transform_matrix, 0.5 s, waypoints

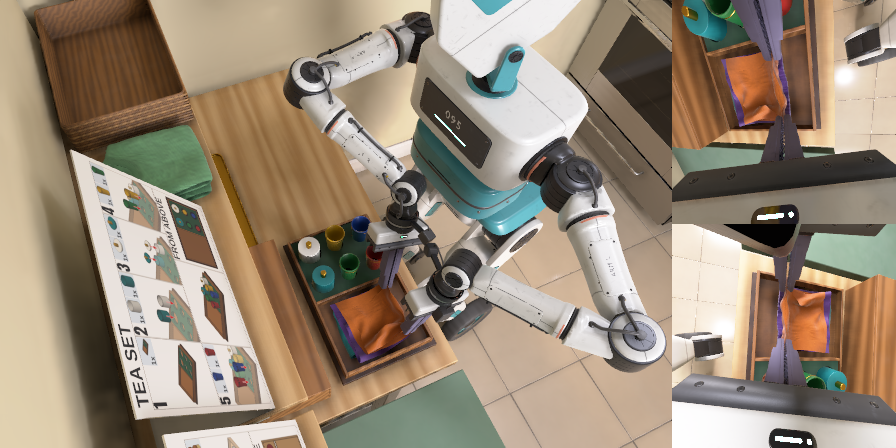R 369 123 82, 32 28 -91, 94 -25 25, 3. L 389 239 78, 27 -5 -96, -95 16 -27, 3. Base. Camera 765 457 1230, -29 -40 -87, -83 55 3
right matrix: 0.161 0.935 0.315 0.369 0.925 -0.255 0.283 0.123 0.345 0.246 -0.906 0.082; gripper: 0.003
left matrix: -0.171 -0.947 0.271 0.389 -0.985 0.164 -0.048 0.239 0.001 -0.275 -0.961 0.078; gripper: 0.003
base: 0.000 0.000 0.000

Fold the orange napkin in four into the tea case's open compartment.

right matrix: 0.154 0.930 0.333 0.361 0.926 -0.253 0.278 0.124 0.343 0.265 -0.901 0.073
left matrix: -0.171 -0.943 0.287 0.382 -0.985 0.165 -0.045 0.240 -0.005 -0.290 -0.957 0.070; gripper: 0.005
